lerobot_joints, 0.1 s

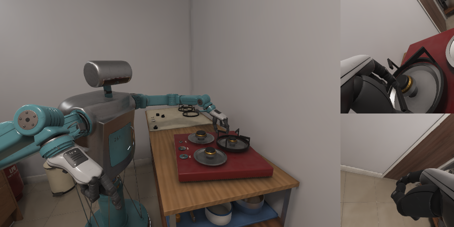R joints 124 102 -81 130 -97 85 -144, 403 -440 233, 0 0 -100, 99 -17 0, 0, tips 32 78 95, 29 110 121, 5 40 64. L joints 93 52 -75 86 74 -49 12, 678 266 136, 17 -7 -98, -90 40 -18, 31, tips 16 -16 125, 16 -79 126, 6 -45 63. Torso joints 196. Base. Camera 683 -660 529, -32 90 -29, 95 32 -5
{"right_j1.pos": 123.8, "right_j2.pos": 102.1, "right_j3.pos": -81.2, "right_j4.pos": 129.7, "right_j5.pos": -97.1, "right_j6.pos": 84.9, "right_j7.pos": -143.9, "right_grip.pos": 0, "right_thumb_x.pos": 32.4, "right_thumb_y.pos": 77.8, "right_thumb_z.pos": 94.8, "right_index_x.pos": 29.4, "right_index_y.pos": 110.4, "right_index_z.pos": 120.8, "right_middle_x.pos": 5.3, "right_middle_y.pos": 39.9, "right_middle_z.pos": 64.0, "left_j1.pos": 92.8, "left_j2.pos": 52.0, "left_j3.pos": -75.0, "left_j4.pos": 86.0, "left_j5.pos": 74.0, "left_j6.pos": -49.2, "left_j7.pos": 11.9, "left_grip.pos": 32, "left_thumb_x.pos": 15.8, "left_thumb_y.pos": -16.1, "left_thumb_z.pos": 124.7, "left_index_x.pos": 15.9, "left_index_y.pos": -78.8, "left_index_z.pos": 125.5, "left_middle_x.pos": 6.3, "left_middle_y.pos": -44.7, "left_middle_z.pos": 63.1, "t1.pos": 196.3, "forward.pos": 0.0, "left.pos": 0.0, "turn_left.pos": 0.0}

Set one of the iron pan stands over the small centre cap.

{"right_j1.pos": 123.8, "right_j2.pos": 102.3, "right_j3.pos": -81.2, "right_j4.pos": 129.7, "right_j5.pos": -97.1, "right_j6.pos": 84.9, "right_j7.pos": -144.0, "right_grip.pos": 0, "right_thumb_x.pos": 32.3, "right_thumb_y.pos": 77.8, "right_thumb_z.pos": 94.8, "right_index_x.pos": 29.3, "right_index_y.pos": 110.3, "right_index_z.pos": 120.9, "right_middle_x.pos": 5.3, "right_middle_y.pos": 39.9, "right_middle_z.pos": 63.9, "left_j1.pos": 91.5, "left_j2.pos": 52.4, "left_j3.pos": -75.1, "left_j4.pos": 86.5, "left_j5.pos": 73.0, "left_j6.pos": -47.7, "left_j7.pos": 12.3, "left_grip.pos": 16, "left_thumb_x.pos": 18.2, "left_thumb_y.pos": -49.8, "left_thumb_z.pos": 115.5, "left_index_x.pos": 19.0, "left_index_y.pos": -45.9, "left_index_z.pos": 116.4, "left_middle_x.pos": 6.3, "left_middle_y.pos": -44.7, "left_middle_z.pos": 63.0, "t1.pos": 196.3, "forward.pos": 0.1, "left.pos": 0.0, "turn_left.pos": 0.0}
